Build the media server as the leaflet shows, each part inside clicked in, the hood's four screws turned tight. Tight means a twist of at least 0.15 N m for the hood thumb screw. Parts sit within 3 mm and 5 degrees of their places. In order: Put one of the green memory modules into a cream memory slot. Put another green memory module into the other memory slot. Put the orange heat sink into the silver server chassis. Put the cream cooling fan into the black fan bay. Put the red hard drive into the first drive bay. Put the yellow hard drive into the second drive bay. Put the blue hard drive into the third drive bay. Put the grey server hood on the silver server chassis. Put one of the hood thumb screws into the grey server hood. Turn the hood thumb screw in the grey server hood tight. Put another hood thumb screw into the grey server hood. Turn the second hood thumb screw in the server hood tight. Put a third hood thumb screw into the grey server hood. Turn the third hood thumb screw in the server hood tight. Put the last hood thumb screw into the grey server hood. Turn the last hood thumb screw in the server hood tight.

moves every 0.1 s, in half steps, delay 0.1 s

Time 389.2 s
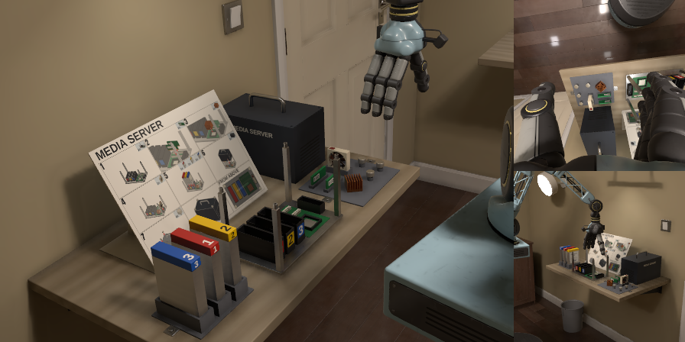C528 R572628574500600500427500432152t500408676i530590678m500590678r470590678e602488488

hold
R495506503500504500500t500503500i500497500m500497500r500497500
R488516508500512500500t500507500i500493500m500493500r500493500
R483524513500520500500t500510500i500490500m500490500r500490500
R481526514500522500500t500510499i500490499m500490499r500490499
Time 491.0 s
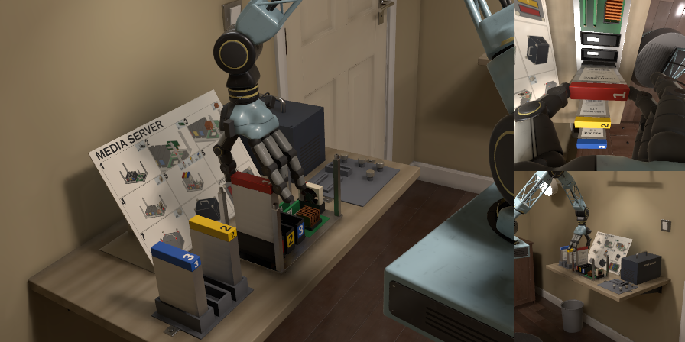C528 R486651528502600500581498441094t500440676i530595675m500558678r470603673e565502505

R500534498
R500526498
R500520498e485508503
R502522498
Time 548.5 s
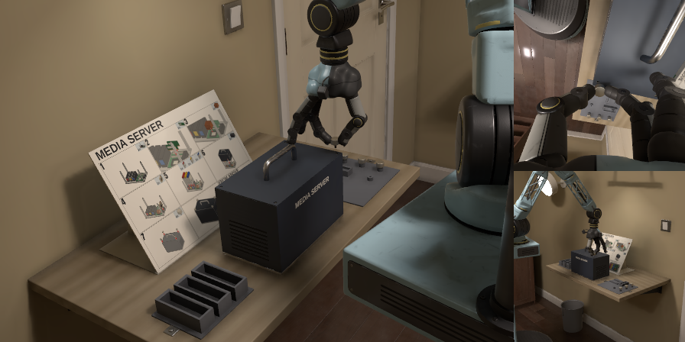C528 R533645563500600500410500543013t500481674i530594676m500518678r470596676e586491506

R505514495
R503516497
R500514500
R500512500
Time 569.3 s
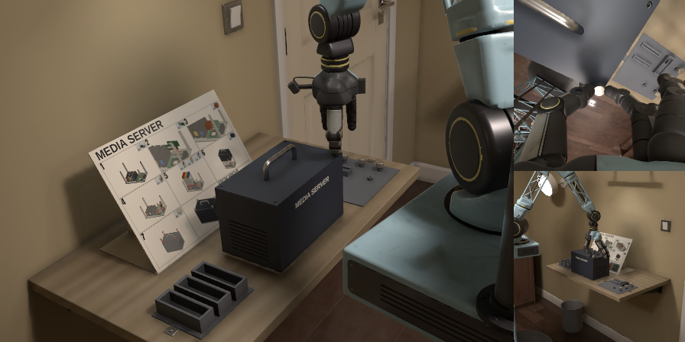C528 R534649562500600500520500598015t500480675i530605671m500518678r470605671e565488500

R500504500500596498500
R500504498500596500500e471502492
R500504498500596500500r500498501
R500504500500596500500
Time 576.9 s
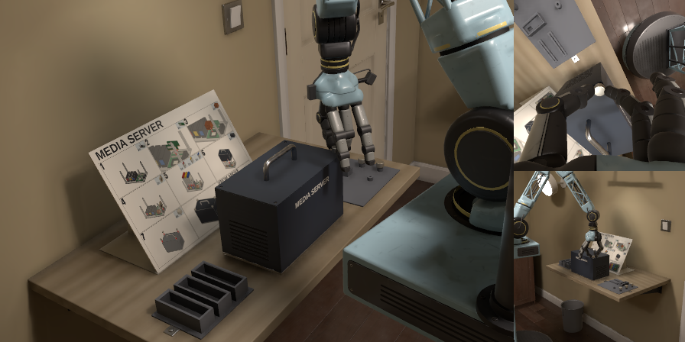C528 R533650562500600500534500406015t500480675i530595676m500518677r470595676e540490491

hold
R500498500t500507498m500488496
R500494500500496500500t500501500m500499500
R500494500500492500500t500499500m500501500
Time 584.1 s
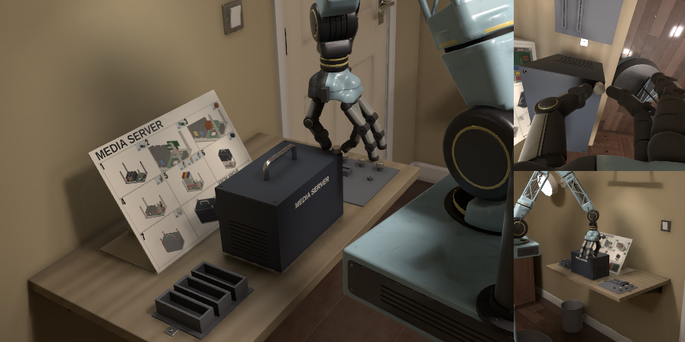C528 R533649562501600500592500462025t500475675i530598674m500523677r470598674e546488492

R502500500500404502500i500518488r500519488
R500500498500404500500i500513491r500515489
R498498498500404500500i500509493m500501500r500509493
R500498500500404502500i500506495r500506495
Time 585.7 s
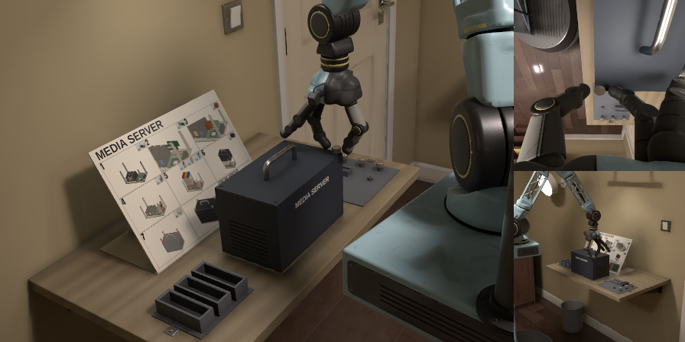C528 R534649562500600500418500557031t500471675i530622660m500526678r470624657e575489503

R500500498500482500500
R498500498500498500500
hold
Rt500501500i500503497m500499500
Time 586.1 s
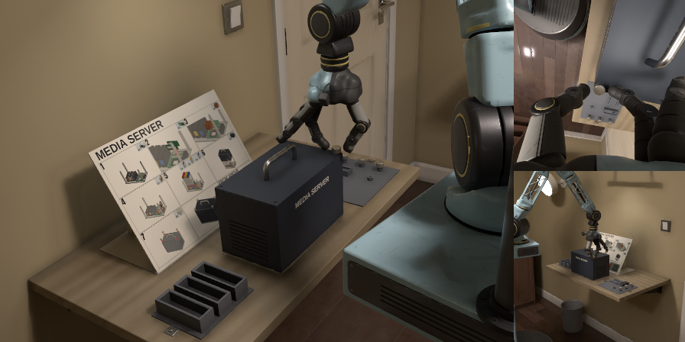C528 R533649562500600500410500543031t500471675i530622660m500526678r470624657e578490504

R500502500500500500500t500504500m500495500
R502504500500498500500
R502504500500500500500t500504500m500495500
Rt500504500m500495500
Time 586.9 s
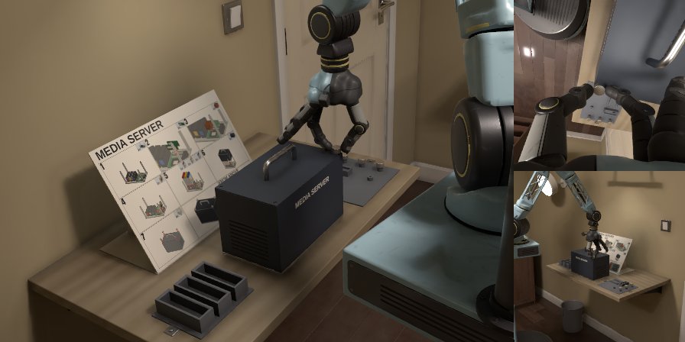C528 R534649562500600500410500543019t500478676i530621661m500520678r470624657e577490505

R500500500500524500500t500506498i500501499m500485495r500496504
R500502500500542500500t500511495i500497502m500477491r500493506
R500502498500568500500t500514494i500494505m500476489r500493506
R500500498500588500500t500514494i500493505m500476489r500492506
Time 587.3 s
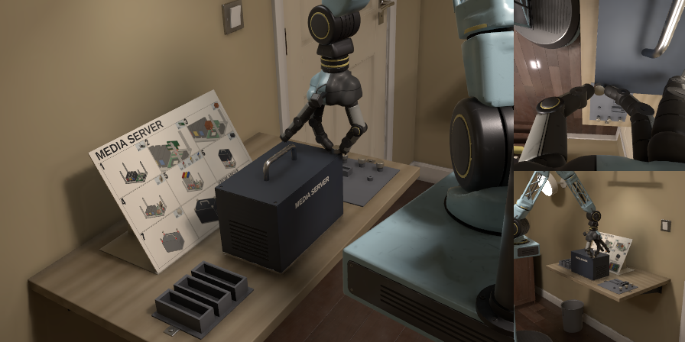C528 R534649562500600500423500563015t500479675i530617664m500518678r470620661e575490504

R500500498500596500500i500495504m500476490r500492506e470494489
R500500498500598498500i500496503r500492506
R500500498500598498500i500494504r500492505
R500500498500598500500i500497502r500492505
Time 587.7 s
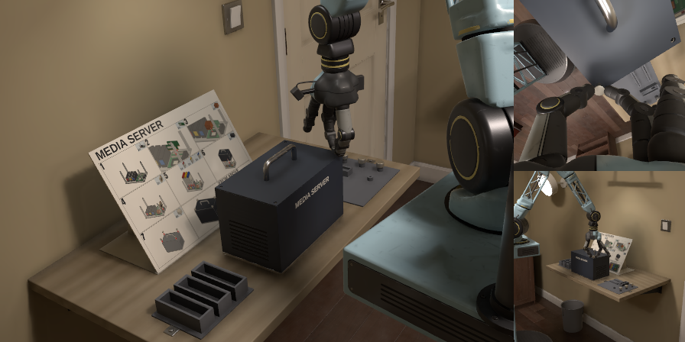C528 R534649562500600500485500599015t500480675i530611669m500518678r470611668e568488501

R500502498500596500500r500492505
R500502498500596500500i500499501r500492505
R500502498500598498500r500493504e472502490
R500504498498598498500
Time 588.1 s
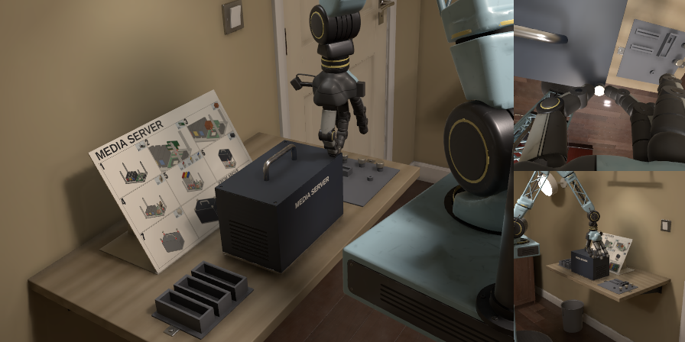C528 R533649562500600500555500583015t500480675i530608670m500518678r470602673e561488498

R500504498498598500500i500500499
R500504498500596500500
R500504498500596498500
R498504498500598498500r500498500
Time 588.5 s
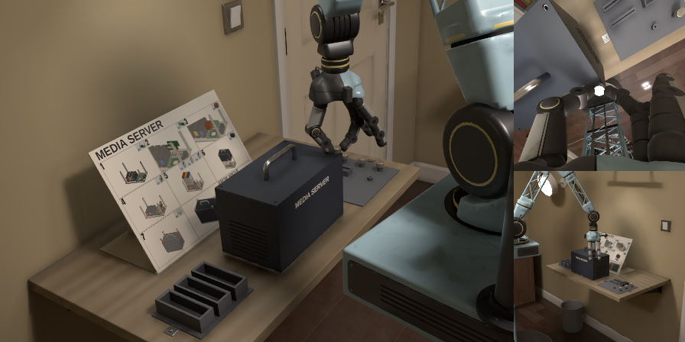C528 R534650562500600500597500524015t500479675i530603674m500518678r470599675e554488496

R498504500500598500500
R500504500500596500500r500498501
R500504500500596498500r500498501
R500504500500598498500e465506490
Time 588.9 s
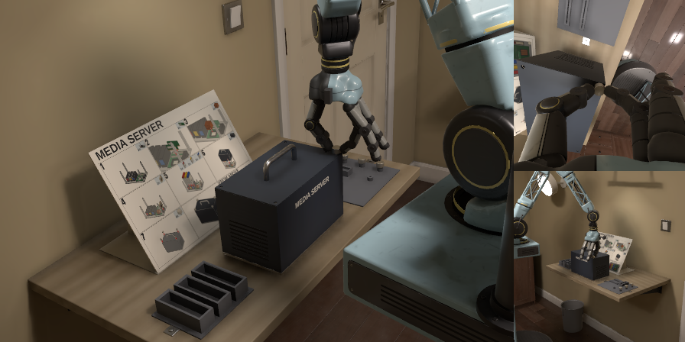C528 R533650562500600500588500452015t500479675i530602674m500518678r470597675e546489493

R500504500500598500500
R500504500500586500500
R500504500500548498500
hold
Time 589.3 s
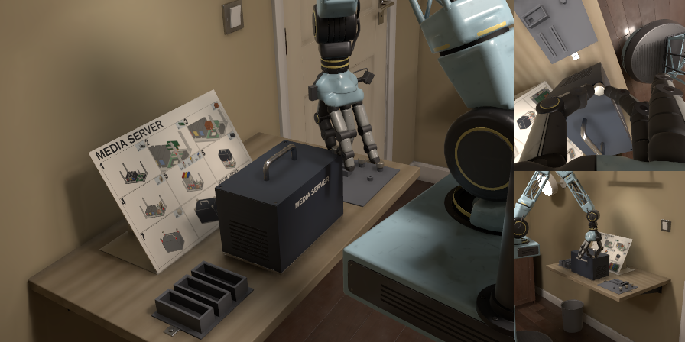C528 R533650562500600500540500408015t500479675i530602674m500518678r470595676e539490491

hold
R500500500t500513495i500506497m500479491
R500496500500496500500t500506498i500503498m500490497
R500496500500492500500t500499500i500499500m500499500
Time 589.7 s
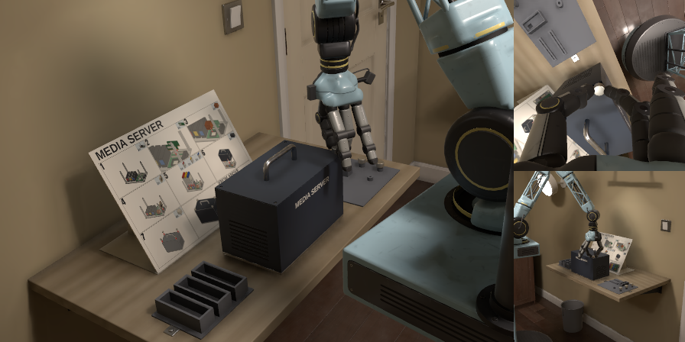C528 R533649562500600500538500408015t500479675i530604673m500518678r470595676e538490490

R500494500500482500500i500496502m500501500
R500496500500450500500i500495503
R500498500500420502500t500499499i500497502m500500499
R500500500500406502500t500498500i500502500m500502500r500505497
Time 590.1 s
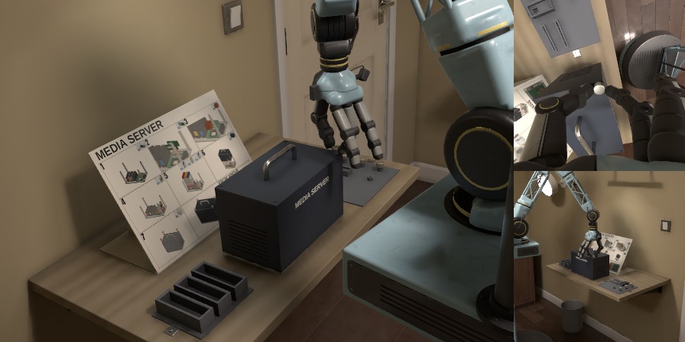C528 R533649562500600500562500421019t500478675i530600675m500520678r470595676e540489490

R500500500500402500500t500493500i500508495m500507499r500510495
R500498500500402500500i500516489m500508500r500517491
R500500500500402500500t500496501i500513491m500505500r500516490
R502500498500402502500i500518487r500516489
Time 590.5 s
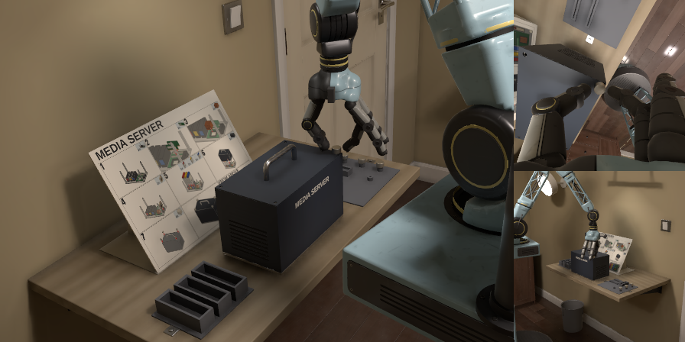C528 R533649562500600500599500484030t500472675i530607671m500526678r470608670e547488493

R500500498498404502500r500513490e542498515
R500498500500404500500i500508493r500510492
R502500500500402500500i500505496
R500500498500402502500i500505496
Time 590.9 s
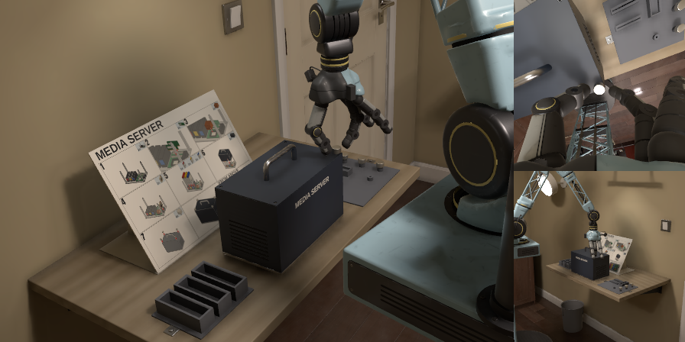C528 R533649562500600500583500555032t500472676i530618663m500527678r470622659e555488495

R500500500500410502500i500505496r500502499
R500500500500446500500i500505495
R500500500500482500500
hold
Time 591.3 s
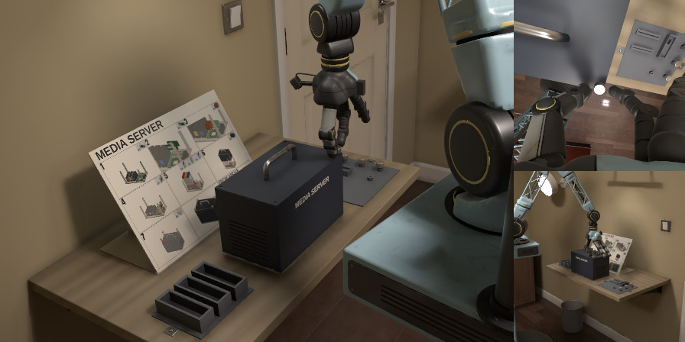C528 R533649562500600500544500590032t500472676i530622659m500527678r470625657e561488497

Ri500503497
Rt500502500m500498500
R498504502500500500500t500505500m500495500
R500506502500498500500t500505500
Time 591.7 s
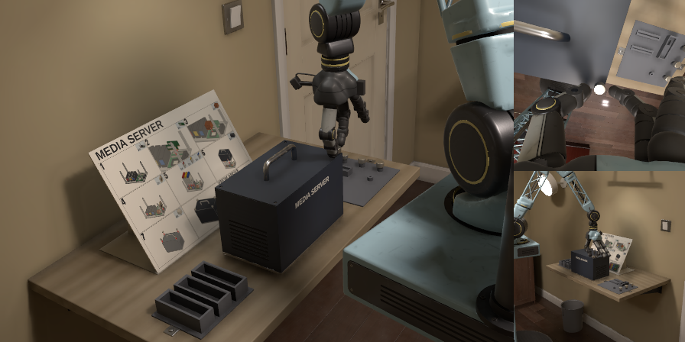C528 R534649562500600500544500590030t500472676i530620661m500526678r470625657e561488498

R500506500t500505500m500495500
R500502500500502500500t500505500m500495500
R500500500t500505500m500495500
R500500500500500500500t500501500m500495500
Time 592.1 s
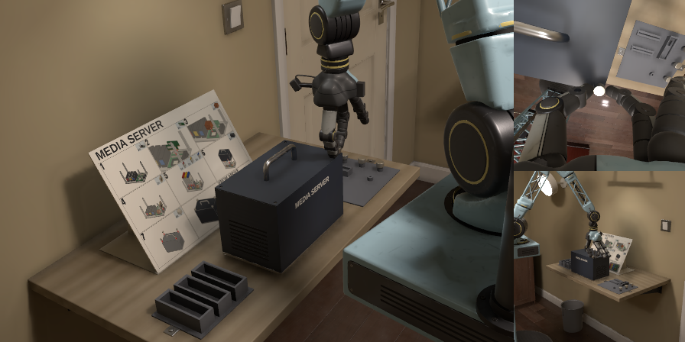C528 R533650562500600500544500590019t500478676i530620661m500521678r470625657e561488498

R500500500500500500500t500508497m500489496r500499501
R500502500500506500500t500523490i500501499m500467483r500496504
R500502500500524500500t500536480i500497502m500450466r500493506
R500502500500544500500t500539477i500494505m500446461r500491507
R500502500500568500500t500539477i500494505m500446461r500490508
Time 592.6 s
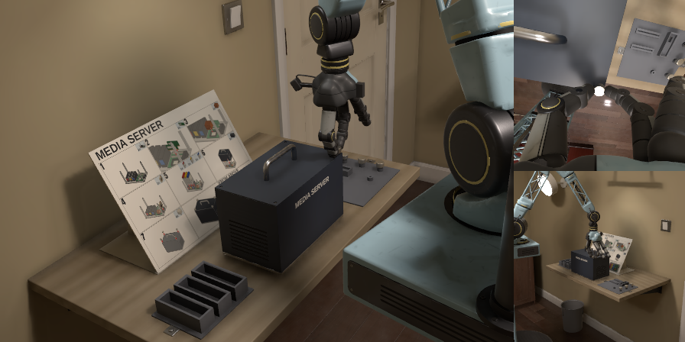C528 R533650562500600500551500586014t500480675i530618663m500518677r470621660e560488498

R500500500500586500500i500496503r500493505e475500493
R500500500500594498500i500496503r500497502
R502500500500588500500r500498501
R500500500500556500500i500497502r500497502
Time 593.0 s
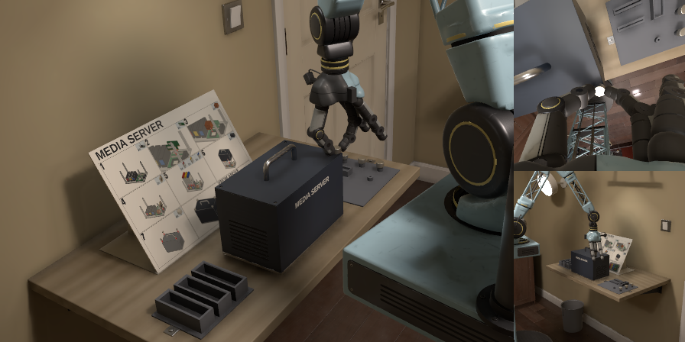C528 R533650562500600500591500542013t500481675i530611668m500518677r470609669e554488496

Rr500496503
hold
Rr500498501
R502500500500506500500r500501499
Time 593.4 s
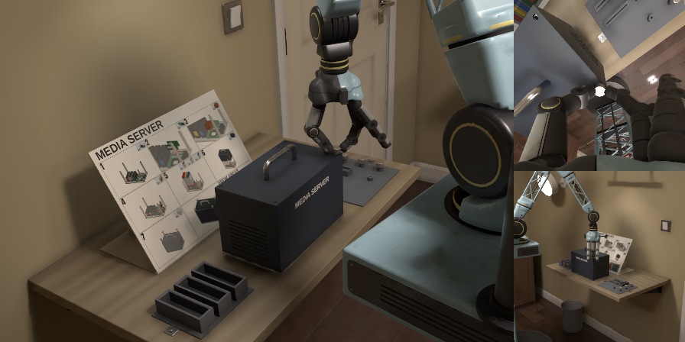C528 R533650562500600500598500520013t500481675i530608670m500518677r470606671e551488495

R502500500500524500500
R502500500500546500500i500499500r500499500
R502500500500572500500r500497502
R502500500500586500500i500498501r500496502e475504493
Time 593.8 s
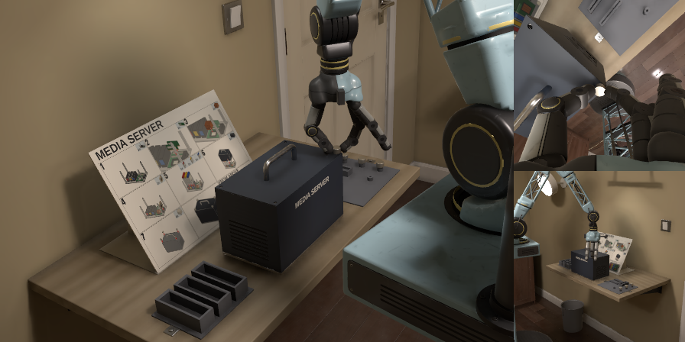C528 R533650562500600500600500503013t500481675i530607671m500518677r470606671e550488495

R502500500500560500500i500495503r500496502
hold
R503500505r500497501
Ri500498501r500497501
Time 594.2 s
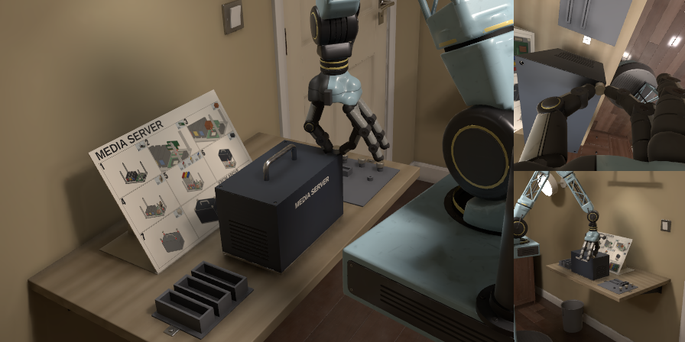C528 R533650561500600500593500464013t500481675i530603673m500518677r470601674e546489493

Rt500529485m500456474r500498501
Rt500510496i500501500m500483494r500501500
Rt500499500m500499500r500502499
Rm500501500
R501502504500502500500i500500499
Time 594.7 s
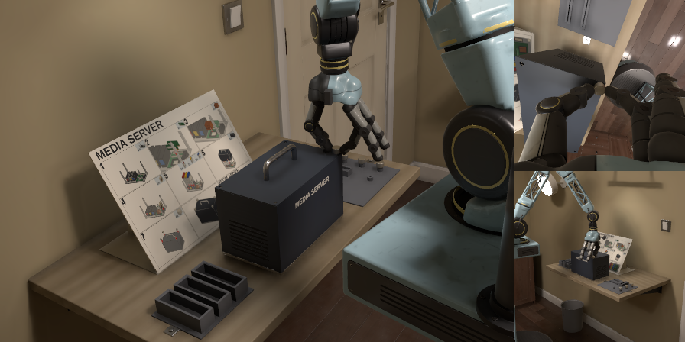C528 R533650562500600500593500463017t500479675i530603673m500519678r470600674e546489493

Rt500500499i500499500
R502500500t500498500m500502500
Rt500493500i500510494m500505500r500508495
Rt500492501i500515491m500507500r500515491
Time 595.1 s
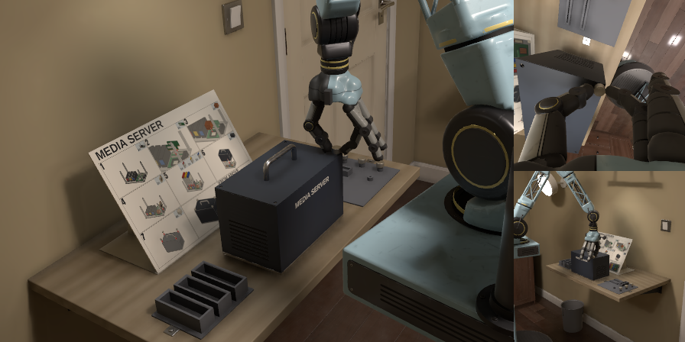C528 R533650562500600500593500463020t500477675i530597677m500521678r470601674e546489493

Rt500492500i500522485m500505500r500518488
Rt500494500i500513490m500502500r500515490
Rt500495500i500508494r500510492
Rt500500501i500507494r500506495
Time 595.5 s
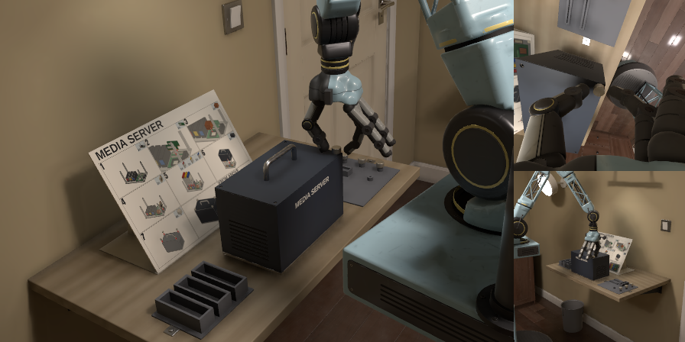C528 R533650562500600500593500463034t500469675i530616664m500527678r470619662e546489493

Ri500507494r500504497
R500496500t500502501i500505495
R500480500t500502500i500505496r500501499
R502460502500498500500
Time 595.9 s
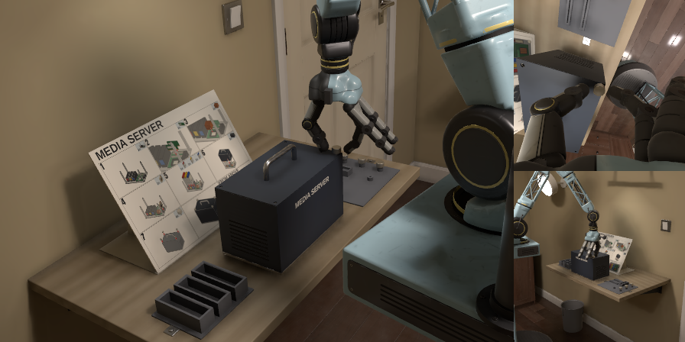C528 R533649562500600500593500463033t500470676i530621661m500527678r470624658e546489493

R504446511500482500500r500502498
R507444522500462500500
R515464536498442500500
R518486547498426500500
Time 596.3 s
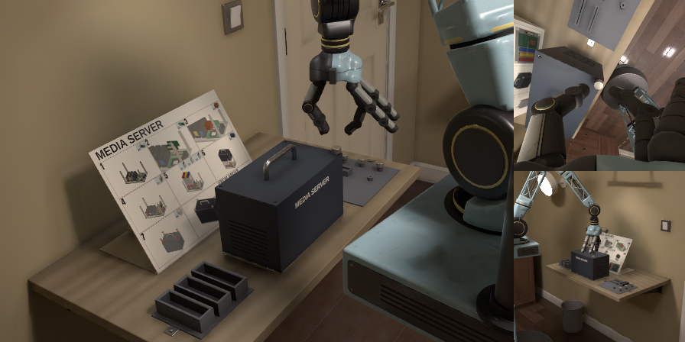C528 R535638565500600501598500482033t500470676i530625657m500527678r470622659e551485488

R520498551500420500500
R520500549500420502500
R518500547500418502500
R518500549500418500500
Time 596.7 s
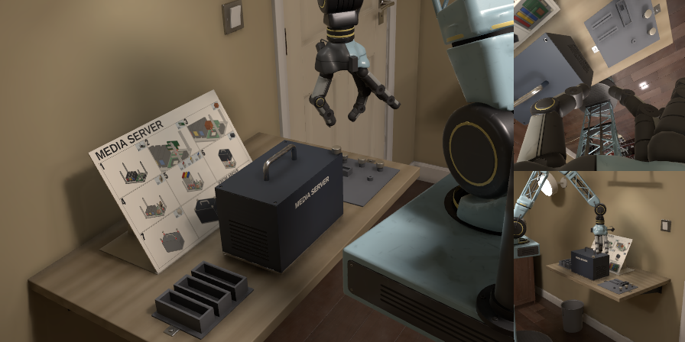C528 R539637576500600499591500541033t500471676i530625657m500527678r470622659e556487495

R520500549502420500500
R520500547502420502500
R520500549500420502500
R520502549500420500500e539518539
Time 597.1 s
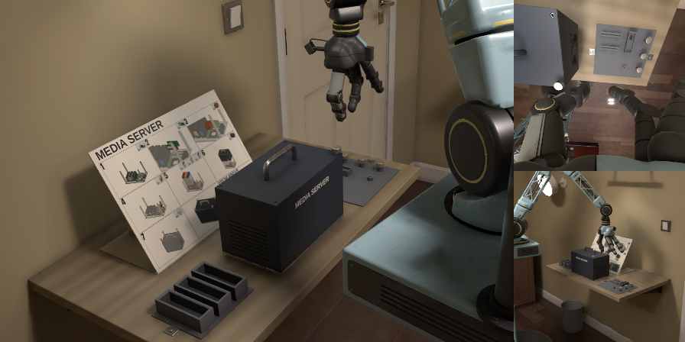C528 R543637587500600500550500586033t500471676i530625657m500527678r470622659e562490503

R520504549500418500500
R520502549502418500500
R518504549502420502500
R518506547500420502500
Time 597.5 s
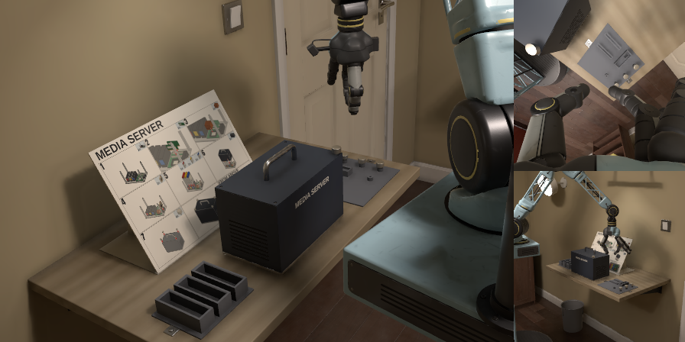C528 R548638598500600500490500600033t500471676i530625657m500527678r470622659e570494511

R522508550500420500500
R520510549502420500500
R518512549502418500500
R520516549502418500500
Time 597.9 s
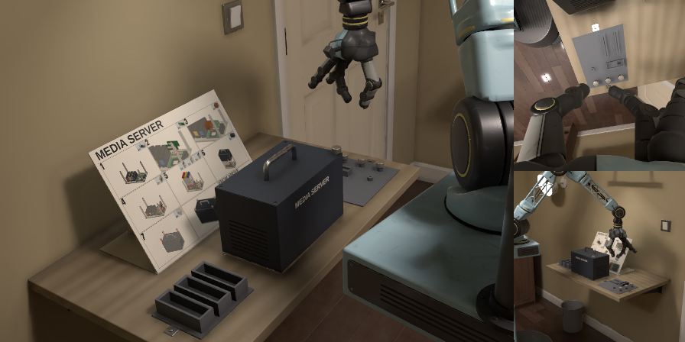C528 R552639607500600500441500580033t500471676i530625657m500527678r470622659e578500520

R520522549500420500500
R520530547500420500500e550546544
R520542547502420502500e551554548
R521558545502424502500e542560550
